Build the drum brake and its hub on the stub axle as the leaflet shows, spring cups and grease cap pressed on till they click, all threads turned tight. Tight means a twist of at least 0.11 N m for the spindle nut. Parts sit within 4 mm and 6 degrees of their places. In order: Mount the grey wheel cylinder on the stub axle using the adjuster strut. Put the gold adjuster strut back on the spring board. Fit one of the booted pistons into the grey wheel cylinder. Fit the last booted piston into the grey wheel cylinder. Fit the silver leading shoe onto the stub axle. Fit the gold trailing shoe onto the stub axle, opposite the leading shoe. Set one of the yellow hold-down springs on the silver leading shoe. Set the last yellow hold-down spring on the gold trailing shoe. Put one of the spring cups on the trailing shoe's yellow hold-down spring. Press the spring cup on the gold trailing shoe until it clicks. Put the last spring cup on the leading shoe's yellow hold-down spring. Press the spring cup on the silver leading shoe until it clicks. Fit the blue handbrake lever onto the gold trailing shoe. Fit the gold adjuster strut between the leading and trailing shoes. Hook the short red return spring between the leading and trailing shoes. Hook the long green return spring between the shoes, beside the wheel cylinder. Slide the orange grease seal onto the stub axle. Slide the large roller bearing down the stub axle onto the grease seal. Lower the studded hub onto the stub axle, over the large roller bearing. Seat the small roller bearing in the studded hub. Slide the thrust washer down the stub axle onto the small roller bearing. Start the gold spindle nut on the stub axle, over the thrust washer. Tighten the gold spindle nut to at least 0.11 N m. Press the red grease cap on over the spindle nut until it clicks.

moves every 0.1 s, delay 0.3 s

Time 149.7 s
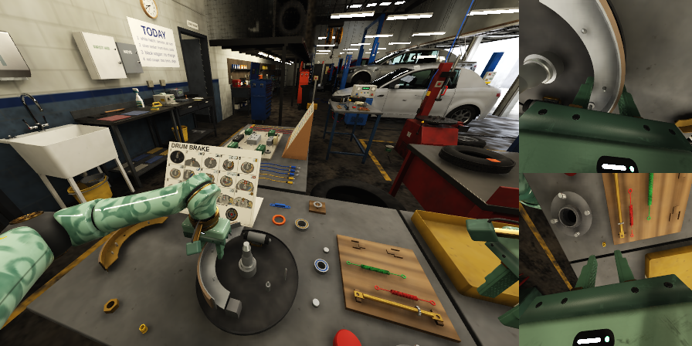C530 R599585284500600500525500597032e635529222 L467615327499600500403500524042e399567304 E514531

hold
hold
hold
hold
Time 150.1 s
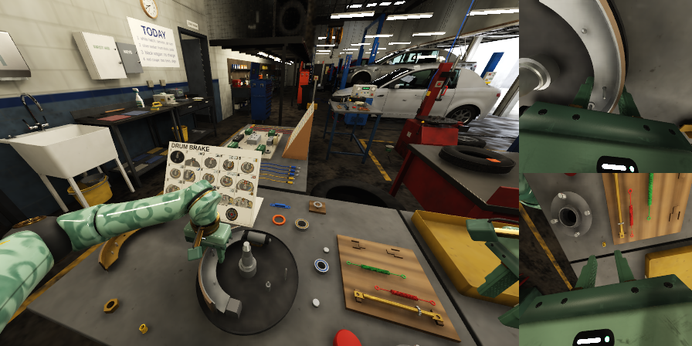C530 R599585284500600500525500597032e635529222 L467619327500600499403500525042e399569303 E514531

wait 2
L499501499500500500510
L499501499500500500508
hold
L500500500
hold
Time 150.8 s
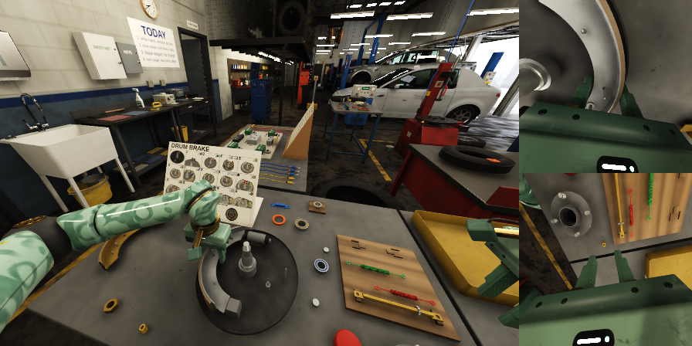C530 R599585284500600500525500597032e634529222 L467619327500600499403500525051e399569303 E514531

hold
L500493500
L500485500
L499474500
L497466500
L488468502
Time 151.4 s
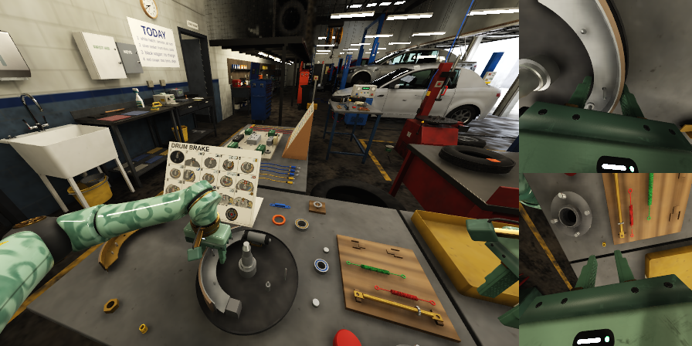C530 R599585284500600500525500597032e635529222 L467618327500600500403500525050e399568303 E514531

L477475506
L463487511
L452498515500500500516
L447504516
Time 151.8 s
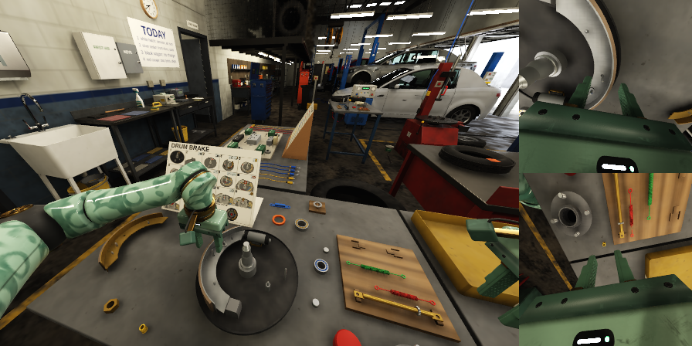C530 R599585284500600500525500597032e634529222 L465606328500600500403500525050e397561304 E514531

L446507517
L445509517
L445509516
L446509516
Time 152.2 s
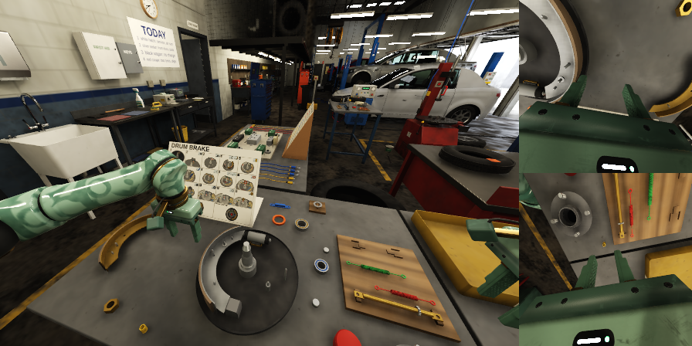C530 R599585284500600500525500597032e635529222 L446603334500600500403500525066e385556295 E514531

L446508517
L446508517
L446509517
L446509517
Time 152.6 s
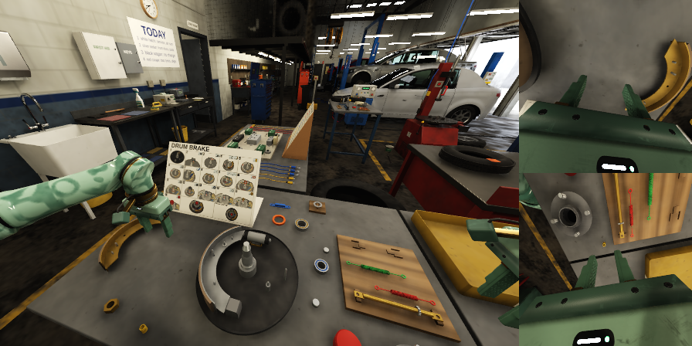C530 R599585284500600500525500597032e635529222 L421608342501600499403501525066e376553285 E514531

L447509516
L451510515500501501500
L459512513
L473511509
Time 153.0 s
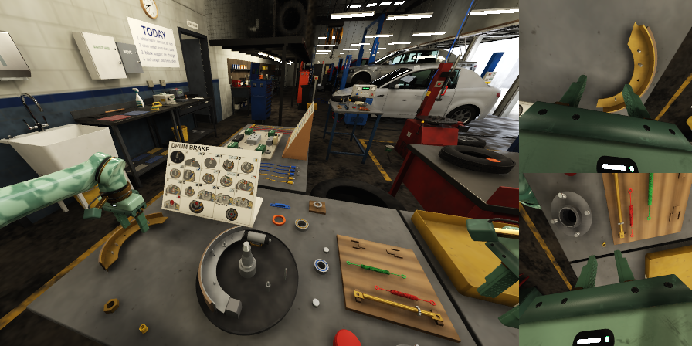C530 R599585284500600500525500597032e635529222 L398612349501600499403501525066e374552281 E514531

L486509504
L495505502
hold
hold
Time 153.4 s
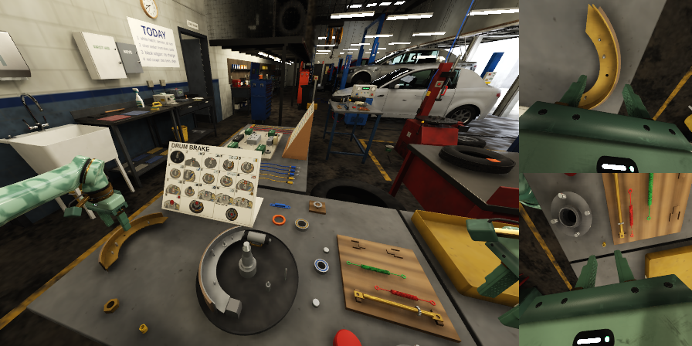C530 R599585284500600500525500597032e635529221 L380617355501600499404501526066e375554283 E514531

hold
hold
hold
hold
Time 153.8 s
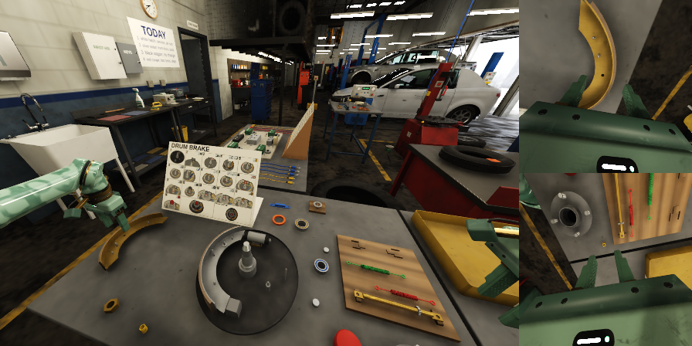C530 R599585284500600500525500597032e635529222 L378618355500600499404500526066e376554283 E514531

L502511500
L503523500
L502526500
L501522500
L501516500501500499500
L501511500
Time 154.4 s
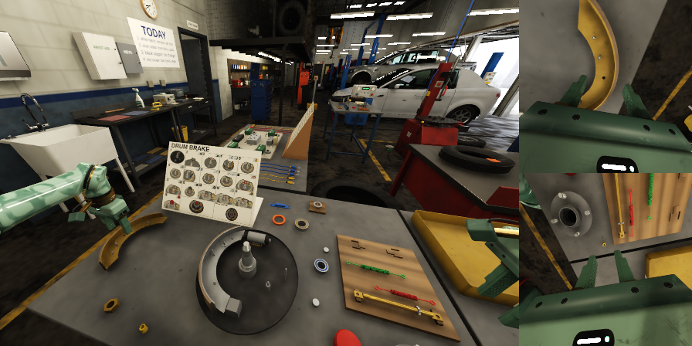C530 R599585284500600500525500597032e635529222 L379623356500600499404500526066e376556284 E514531

L500506500
hold
hold
L500499499500500500467
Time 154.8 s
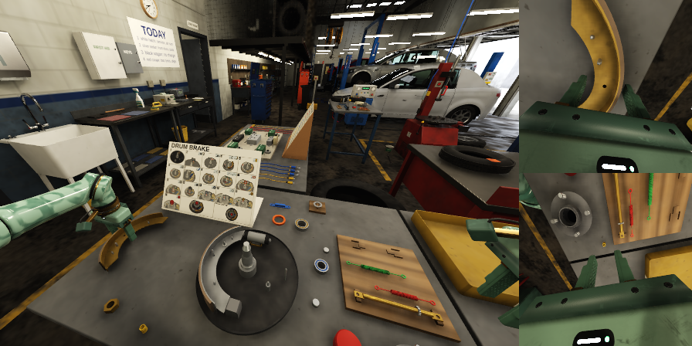C530 R599585284500600500525500597032e635529222 L379631356501600500404501526066e377559285 E514531

hold
hold
hold
hold
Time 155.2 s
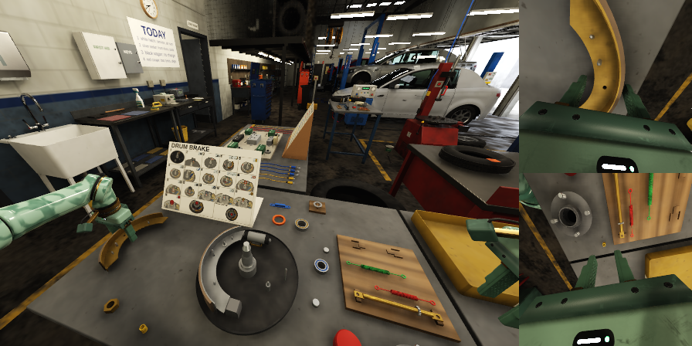C530 R599585284500600500525500597032e635529222 L379632356501600500404501526060e378559285 E514531

hold
L500493500
L501485500
L507475498500504500500
L515469494500510500500
L526470492500516500500
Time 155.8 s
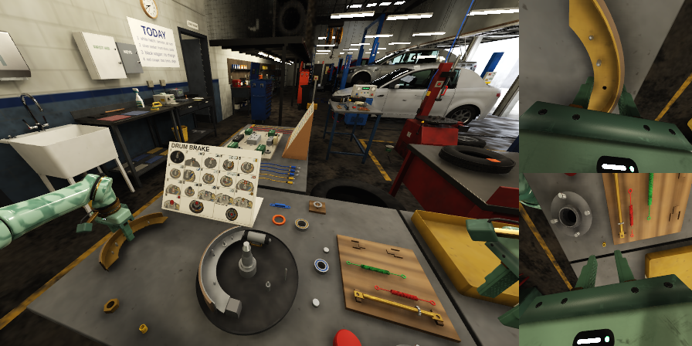C530 R599585284500600500525500597032e635529221 L379631355501600500404501526042e377559285 E514531

L534473489500522500500
L540476488500525500500
L542477487500526499500
L542477487500527499500
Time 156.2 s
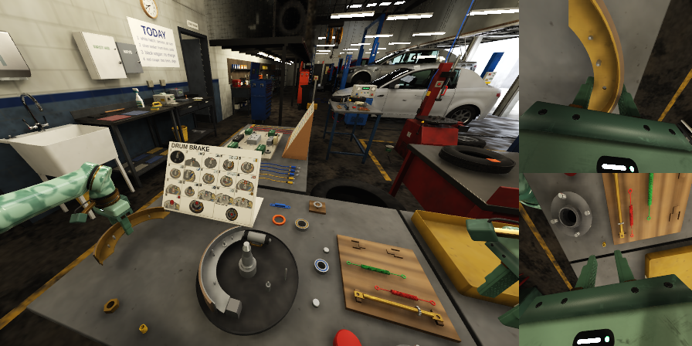C530 R599585284500600500525500597032e635529222 L386620354500600500408500540042e375555282 E514531

L542477487500527499500
L542477487499527499500
L543478487499527500500
L543479488500527500500
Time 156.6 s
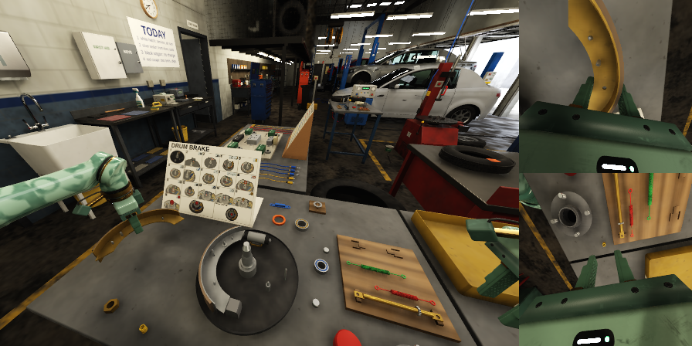C530 R599585284500600500525500597032e635529222 L403610348500600500431500572042e374552281 E514531

L543479488500527499500
L542482487499526499500
L542485487500527500500
L543485487500527500500
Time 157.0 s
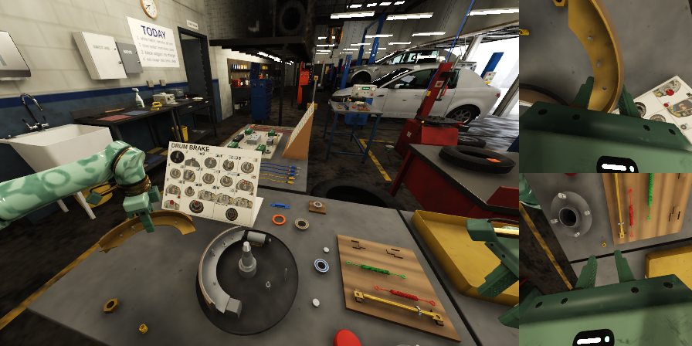C530 R599585284500600500525500597032e635529222 L421601343500600500466500594042e377551285 E514531

L543485487500527499500
L542486487499527499500
L541486487499526500500
L541485487500526500500
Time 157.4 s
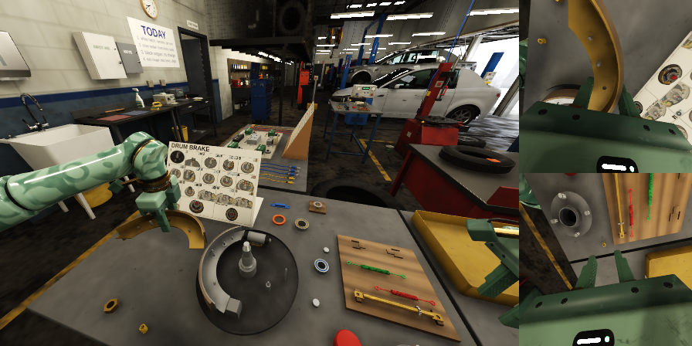C530 R599585284500600500525500597032e635529222 L440594337500600500506500600042e383550293 E514531

L542485487500527500500
L541486487500526499500
L541486487500526499500
L541487487500526500500
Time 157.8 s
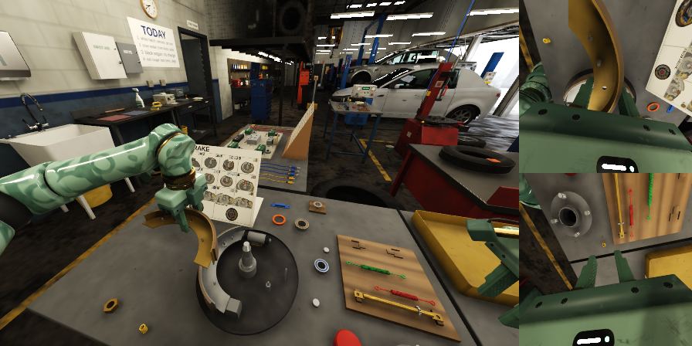C530 R599585284500600500525500597032e635529221 L458588332500600500546500589042e393548303 E514531

L541490487500526500500
L541494488500526499500
L541497488500526500500
L541501487500527500500
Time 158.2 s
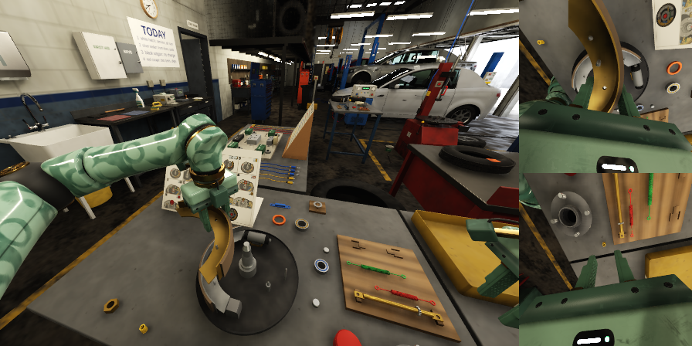C530 R599585284500600500525500597032e635529222 L476583326500600500578500563042e407543312 E514531

L540506487500526500500
L539513488500524499500e536508507
L537519489500523499500
L533526490500522500500
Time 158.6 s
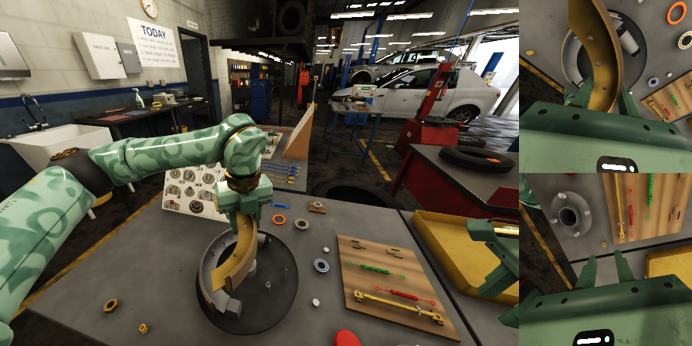C530 R599585284500600500525500597032e634529222 L495582321500600500596500527042e423540318 E514531

L530531491500520500500
L523534493500514499500
L515534495500509499500
L507527497500505500500
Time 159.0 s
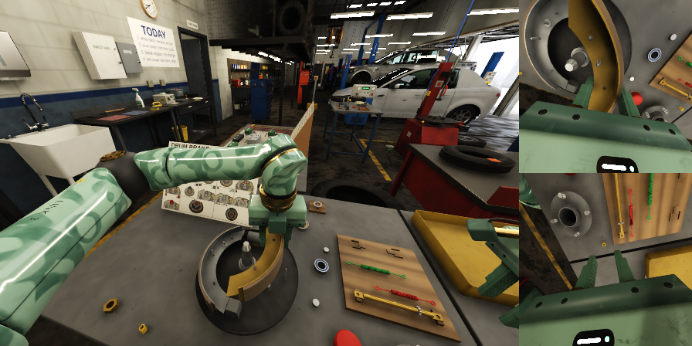C530 R599585284500600500525500597032e634529221 L511591316500600500599500490042e439543320 E514531

L501518500
L499508500
hold
hold
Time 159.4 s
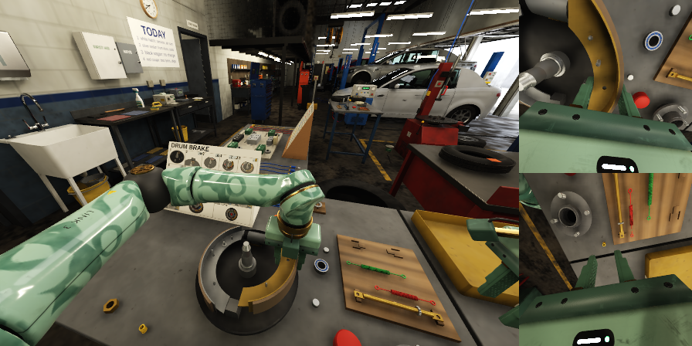C530 R599585284500600500525500597032e634529221 L519605313500600500596500474041e446551320 E514531

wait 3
L498499498500502500500
L497501496500504500500
L497505497
L499509499e499510499
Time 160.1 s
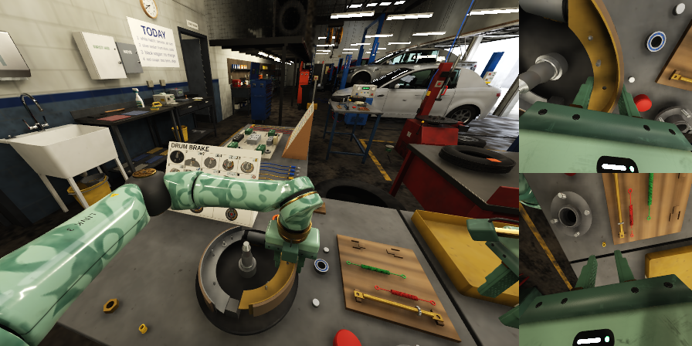C530 R599585284500600500525500597032e634529221 L518608314500600500597500474042e445552320 E514531

L500514500
L500517499
L499516499
L499512499
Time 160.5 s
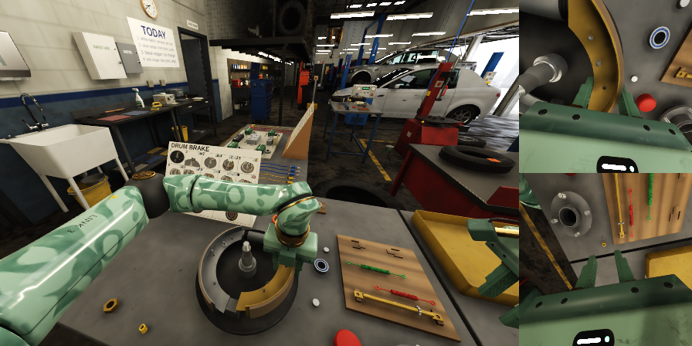C530 R599585284500600500525500597032e635529221 L518610313501600500596499470042e445555319 E514531

L499507499500499501500
L500503500500499500500
L500500500
L500500500500499500500
